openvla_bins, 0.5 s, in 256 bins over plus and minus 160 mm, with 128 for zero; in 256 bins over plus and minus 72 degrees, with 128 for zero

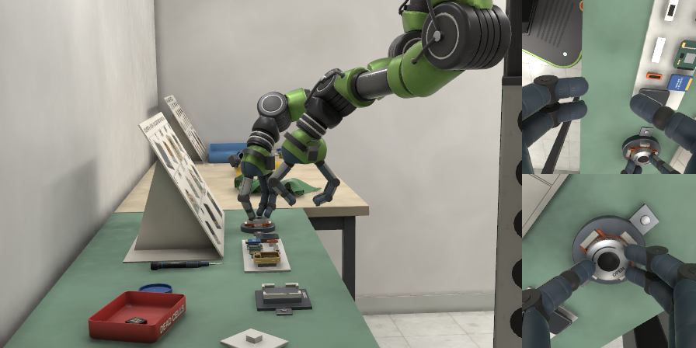R -8 88 1543, 1 99 15, 60 -13 79, 27, tips 0 -21 144, 12 22 146, -12 22 146. L 88 63 1363, 2 99 15, -100 3 -7, 35, tips 0 26 129, 12 -25 131, -12 -26 131. Base. Camera 356, -2 -99 -15

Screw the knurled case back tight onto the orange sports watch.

128 128 128 128 128 128 129 128 98 135 128 153 132 128 153 132 128 128 128 128 128 128 70 128 128 128 128 128 128 128 128 128 128 128 128
